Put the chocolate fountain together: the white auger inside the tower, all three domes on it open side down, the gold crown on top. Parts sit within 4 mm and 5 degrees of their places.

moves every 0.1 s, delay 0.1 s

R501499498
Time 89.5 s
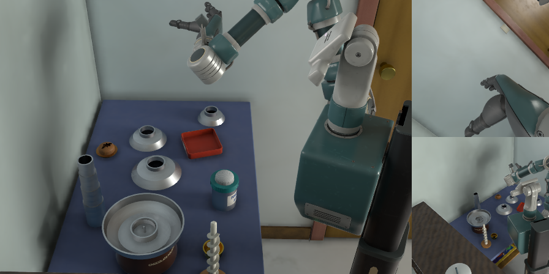C539 R489641562439500579579488560096t515488623i521606624m504606625r487607622l472604602e560606535

Rm500498500
Ri498500500m500481499r500489501l500498501
Ri496500500m500456485r500458494l502476507
Ri495500500m502444462r502436467l506446496
Rm502457456r503447447l507438468
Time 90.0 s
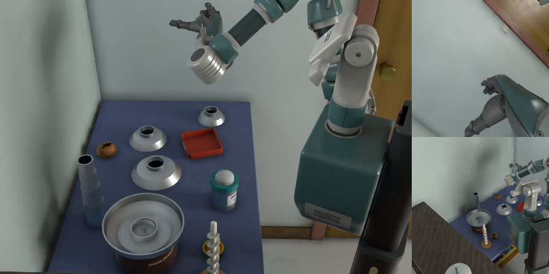C539 R489641562439500579579488560087t515488623i518605624m504574618r487579621l473591608e561606535

Ri498500500m502481467r502475452l504460454
Rm501495486
Rm500498493l501500485
Rm500500495r500500498l501500497
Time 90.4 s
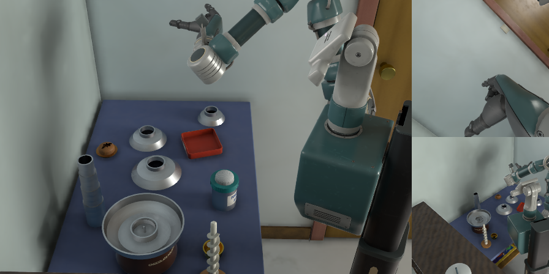C539 R489641562439500579579488560072t515488623i516605624m506544579r490540568l478539564e561606535

Rl501500498 B496498505
B485492517
Rl500500498 B471485534
R505498498l500500498 B459478548
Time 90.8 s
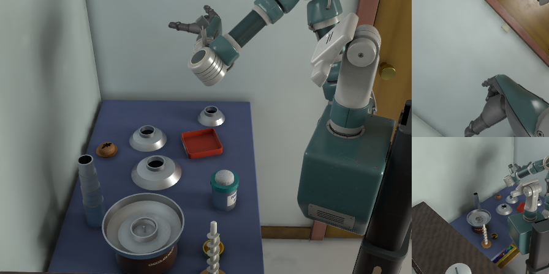C539 R489642557435500576576488564072t515488623i516605624m506544574r490540567l479539562e564606534

B453474555
B452473556
B457475552
B466480542
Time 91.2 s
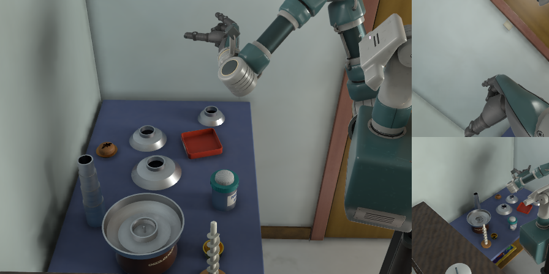C539 R499641542424500565564488576072t515488623i516605624m506544574r490540567l478539560e574606531

B479488526
B492496510
hold
hold
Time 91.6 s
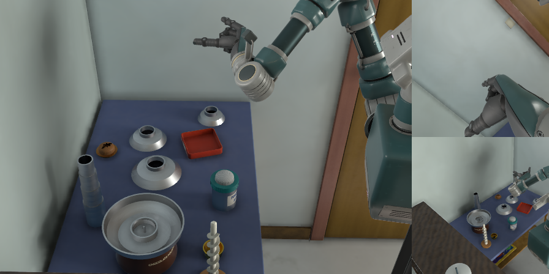C539 R502641538421500561560488579072t515488623i516605624m506544574r490540567l478539560e577606531

hold
hold
hold
hold
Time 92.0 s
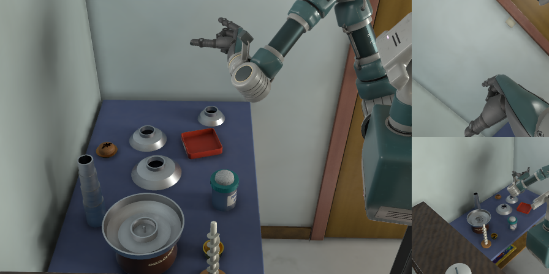C539 R501641538421500561560488579072t515488623i516605624m506544574r490540567l478539560e577606531

hold
hold
hold
R500500490500498498500t500503501i499497501
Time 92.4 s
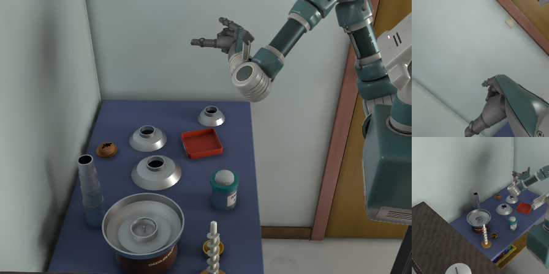C539 R501641538421500561560488579072t515488623i516605624m506544574r490540567l478539560e577606531

R498501479499495495500t500509501i499492501
R495503466499491492500t500511501i500489501
R493505456499488490500t500511500i500488500
R494506452499487489500t500511500i500488500
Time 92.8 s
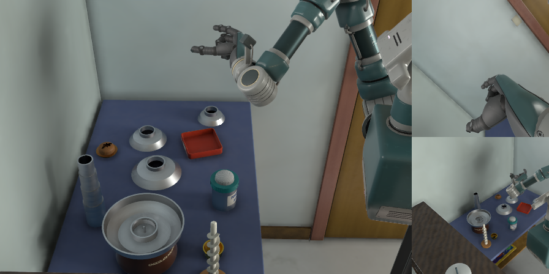C539 R498643525414510551549483586055t515499624i515594625m506544574r490540567l478539560e576605527

R495507452498486488500t500513500i500487500
R496508454498486487500t500514500i500486500
R497509455498486487500t500512500i500487500
R498510456498486488500t500511500i500488500
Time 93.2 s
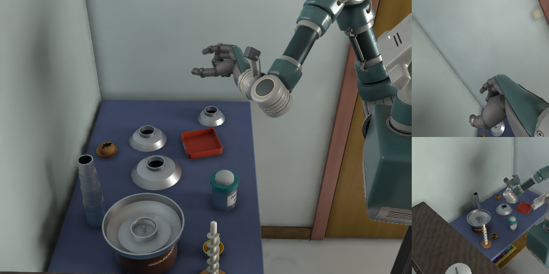C539 R496648505410528532527479594032t515514624i515577625m506544574r490540567l478539560e575605522

R499511457499486488500t500509500i500496500e497500491
R501514455499487488500t500508500i500496500e495501487
R503517452498487489500t500501500i500495500r500500499l501500499e491502484
R506521452498487489500t501514497i502481496m500500498r500501498l501500498
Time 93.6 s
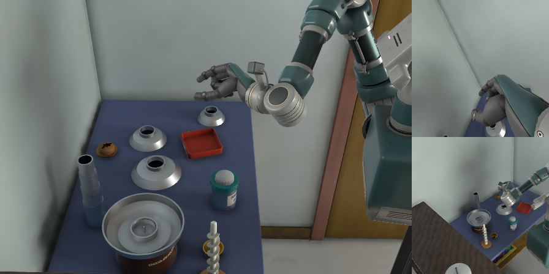C539 R496653487411542516507478597020t515523624i515572625m506544574r490540567l478539560e574605518

R509524454498487489500t500502500i500498500m500500501r500501500l501500500
R512526456499487489500t501514497i501489497m500500499r500500499l500500499
R514528458499487488500t499495501i498509502m500500501r500500501l500500501
R516530461498487488500i499506501
